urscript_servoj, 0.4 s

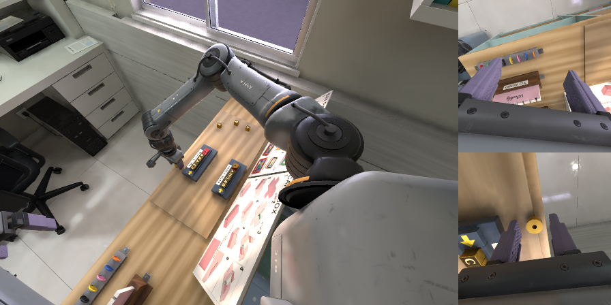R joints 82 54 -118 85 -56 -2 -127, 468 -404 28, 0 0 -100, 93 -38 0, 44. L joints 63 -23 -8 51 1 -115 156, 640 -34 330, 0 -6 -100, -74 -67 4, 94. Torso joints 659. Base. Head -81 60. Camera 170 -66 795, 7 -49 -87, -99 -15 0
servoj([1.4295, 0.9454, -2.0524, 1.4798, -0.9719, -0.0324, -2.2087]) # right
rq_move(136) # right
servoj([1.0948, -0.4013, -0.1445, 0.8949, 0.0121, -2.0076, 2.7229]) # left
rq_move(0) # left
set_torso([0.659])
set_base([0.000, 0.000, 0.0000])
set_head([-1.4221, 1.0502])

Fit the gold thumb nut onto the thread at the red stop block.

servoj([1.4286, 0.9452, -2.0521, 1.4795, -0.9710, -0.0326, -2.2089]) # right
rq_move(255) # right
